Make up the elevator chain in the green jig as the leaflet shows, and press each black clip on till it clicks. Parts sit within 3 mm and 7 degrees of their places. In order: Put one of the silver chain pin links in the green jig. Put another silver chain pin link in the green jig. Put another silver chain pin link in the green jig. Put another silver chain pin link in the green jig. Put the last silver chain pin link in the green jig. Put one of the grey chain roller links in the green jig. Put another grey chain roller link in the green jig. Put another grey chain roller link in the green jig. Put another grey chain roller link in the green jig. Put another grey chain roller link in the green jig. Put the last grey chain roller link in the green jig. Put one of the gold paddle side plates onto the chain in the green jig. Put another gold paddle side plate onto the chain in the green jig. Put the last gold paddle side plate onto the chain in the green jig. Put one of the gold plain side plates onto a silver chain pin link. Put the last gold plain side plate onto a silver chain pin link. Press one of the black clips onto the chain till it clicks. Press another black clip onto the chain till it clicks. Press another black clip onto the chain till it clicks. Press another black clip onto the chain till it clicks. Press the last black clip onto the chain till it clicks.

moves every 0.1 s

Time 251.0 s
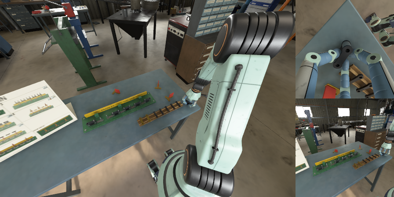C551 R578654362500600500430500428015t500483646i513508647m487508647e555522313 E472552

Ri495497500m504497500
Ri495497500m505497500
Ri495497500m505497500
R500499500i495497499m505497499
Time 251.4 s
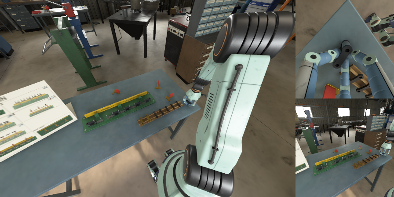C551 R578654362500600500430500428008t500483646i507505647m492505647e555522313 E472552

R500494500i498498499m502499499
R500488500t500507497i491495494m508495494
R500480500t500513494i484491488m515491489
R500474500t500516492i480489485m520489486
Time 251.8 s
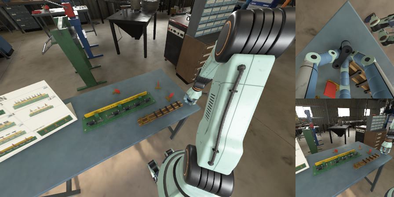C551 R578650362500600500430500428003t500484646i506503646m494503646e554520310 E472552

R500477500m519490487
R500484500
R500491500
hold
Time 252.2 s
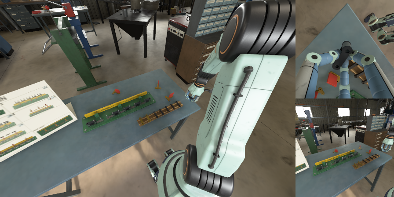C551 R578641362500600500430500428000t500486645i505502645m495502645e552517305 E472552

hold
hold
R486499497500497500500
R471498494500495500500
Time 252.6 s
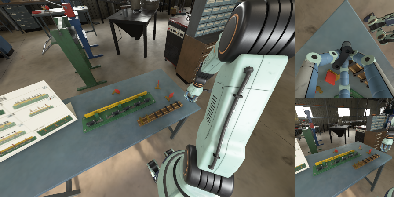C551 R573641361500600500432500426000t500486645i505502645m495502645e551517305 E472552

R456498490500493500500
R447498488500490500500
R443497488500488501500
R443496488500488501500
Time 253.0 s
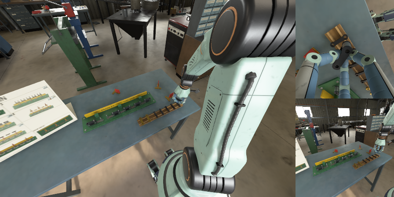C551 R551640356501600500444500417000t500486645i505502645m495502645e543513299 E472552

R442497487499487500500
R442497486499486500500
R442497487500485501500
R443497487500485501500
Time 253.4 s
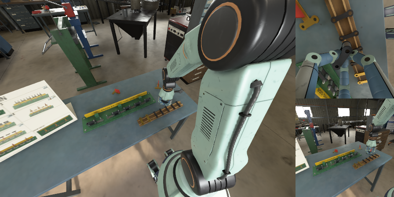C551 R529639351502600500461501408000t500486645i505502645m495502645e535511293 E472552

R442497487499485501500
R442497488499485501500
R442497488499484501500
R442497487499484501500
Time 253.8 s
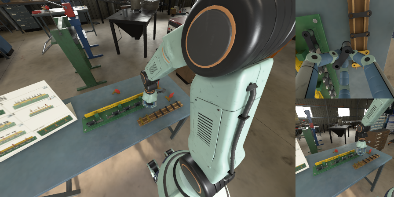C551 R500637345502600499486500401000t500486645i505502645m495502645e528512292 E472552

R443497487499485501500
R442497488499485501500
R441497488499484501500
R442498487499485501500
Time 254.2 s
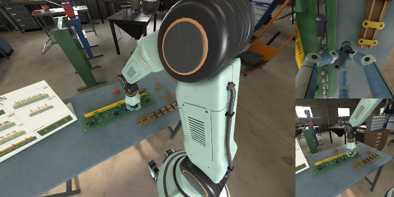C551 R475636339502600499510499400000t500486645i505502645m495502645e519514293 E472552

R442497487499485501500
R441497487499486501500
R442497488500487501500
R442498488500487501500
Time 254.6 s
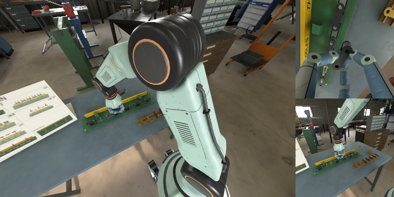C551 R449635333502600499530498405000t500486645i505502645m495502645e507520294 E472552

R444499488499488501500
R445501488499489501500
R456506490500492501500
R472511494500495501500
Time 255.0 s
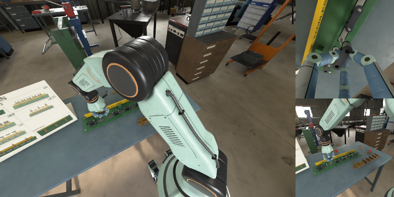C551 R428637329503600499544498410000t500486645i505501645m495502645e494528294 E472552

R486512497500497501500
R495510499
R499506500
hold
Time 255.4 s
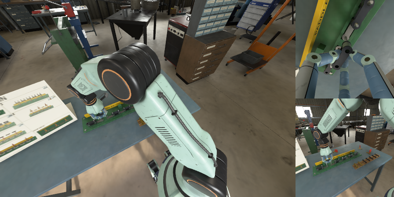C551 R426640328502600498546498411000t500486645i505501645m495502645e490532295 E472552

hold
hold
R501501501
R501503501
R500504501
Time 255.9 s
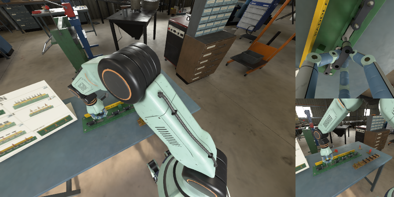C551 R426641328502600498546498411000t500486645i505501645m495502645e490532295 E472552

R500504500
R500505500
R500505500
R500505500
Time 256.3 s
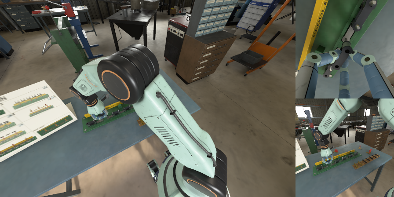C551 R426643329502600498546498411000t500486645i505501645m495502645e489533296 E472552

R500505500
R500505500
R500505500
R500505500
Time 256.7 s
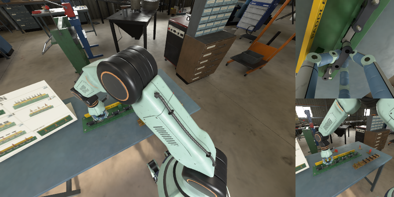C551 R426646328502600498546498411000t500486645i505501645m495502645e489534296 E472552

R500505500
R500505500
R500505500
R500505500
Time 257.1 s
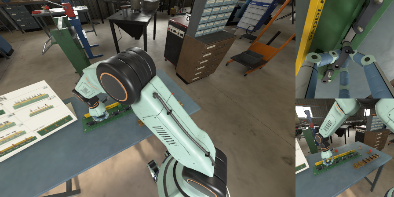C551 R426648328502600498546498411000t500486645i505501645m495502645e488535297 E472552

R500505500
R500505500
R500505500
R500504500t500510495i485492489m515493490
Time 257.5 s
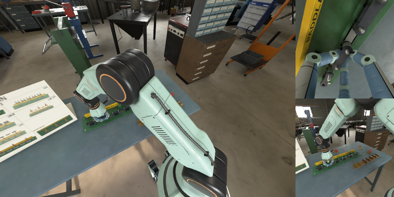C551 R426650328502600498546498411000t500486645i505501645m495502645e487536297 E472552

Rt500501498i498500496m502500496
Rt500491501i513509501m488508501
Rt500487502i518512502m482511502
Rt500487502
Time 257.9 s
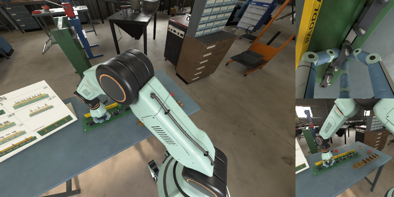C551 R426651328502600498546498411012t500481645i510506645m490506644e487536297 E472552

Rt500493501
Rt500498500
Rt500501500m499501500
hold
hold
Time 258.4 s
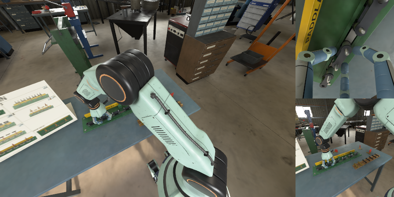C551 R426651328502600498546498411038t500473647i523514647m477513647e487536297 E472552

R500490500
R500480500t500504500i497498500m503498500
R502474502500502500500t500505499i494496498m505497498
R506473505500505499500t500503500i497498500m503498500
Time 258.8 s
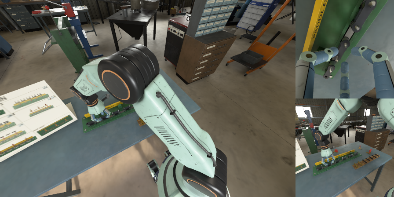C551 R426642329502600499544498410030t500477646i520511646m480511646e490533296 E472552

R516479515500510499500t500506498i492496497m507496497
R527486525500515500500t500499500i501500500m499501500
R537492534500520500500t500499501i502501501m499501501
R542495539500525500500
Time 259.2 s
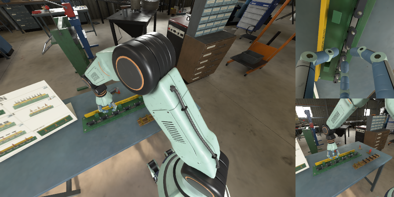C551 R439636341501600498519498402029t500477647i519511646m481511646e497528298 E472552

R544498541501528499500
R545499542501530499500
R545499542501532500500
R545499541501533499500
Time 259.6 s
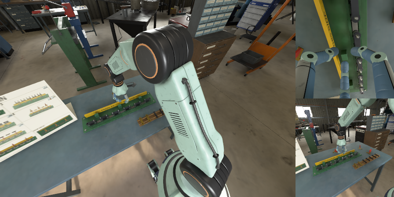C551 R459636360501600499472499404030t500477647i520511647m480512647e507526304 E472552

R545500541501534499500
R544500541501534500500
R545499542501534500500
R544499541501534499500
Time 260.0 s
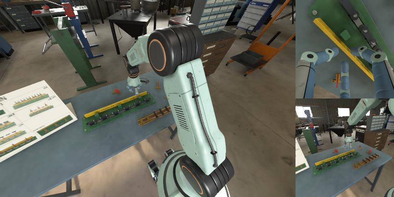C551 R479635378500600499428499431030t500477647i520511647m480512647e514528312 E472552

R544499541501534499500
R545500541500533500500
R545500542501532500500
R545500542501531500500
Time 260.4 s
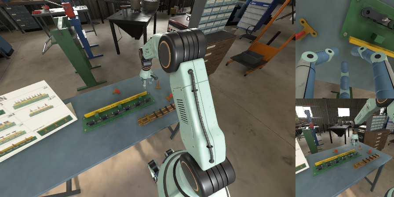C551 R499635396500600499403500475030t500477647i520511647m480512647e522533321 E472552

R544500541501529500500
R544500540500527499500
R540504536500523499500
R532508530501517500500
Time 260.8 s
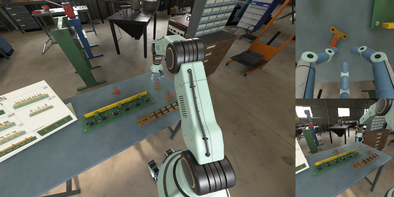C551 R517636413500600499401500513030t500477647i520511647m480512647e529542331 E472552

R520509520501511500500
R509509509501506500500
R503506502
hold
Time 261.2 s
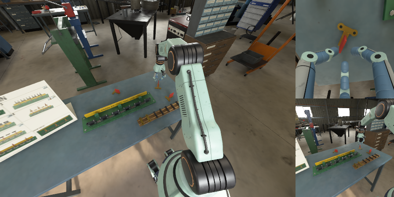C551 R522639417500600500402500522030t500477647i520511647m480512647e532547335 E472552

hold
hold
hold
R501504499500496500500
R503509498500492500500
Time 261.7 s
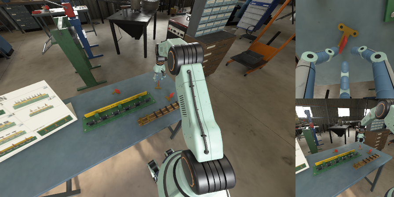C551 R522640416500600500402500517030t500477647i520511647m480512647e532547335 E472552

R503515497500493500500
R502518498500496500500
R501519499
R500517500t500506500i495497500m504497500
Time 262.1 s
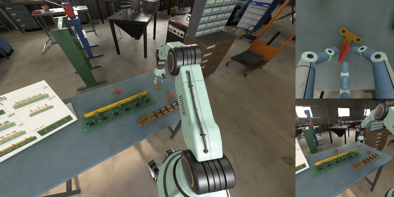C551 R523647416500600500401500512030t500477647i520511647m480512647e532549337 E472552

R500512500
R500507500t500506500i495497500m504497500
R500504500t500506500i495497500m505498500
Rt500506500i495497500m505498500
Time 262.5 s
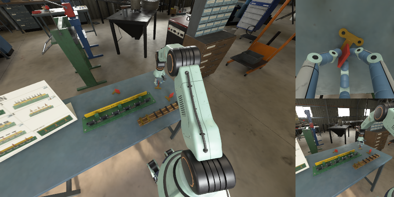C551 R523651416500600500401500512015t500486647i514508647m486508647e532550338 E472552

Rt500506500i495497500m505498500
Ri494497500m505497500
Rt500501499i499499499m505497500
Rt500500499m505496500
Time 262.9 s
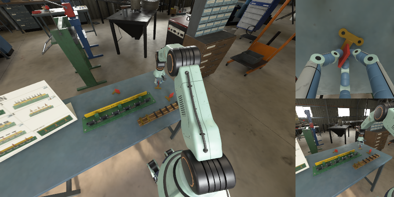C551 R523651416500600500401500512009t500487648i510507647m490507648e532550338 E472552

Rm506495499
Rt500503499i498498499m502497498
Rt500508496i492495496m506495495
Rt500513493i486492492m511492491
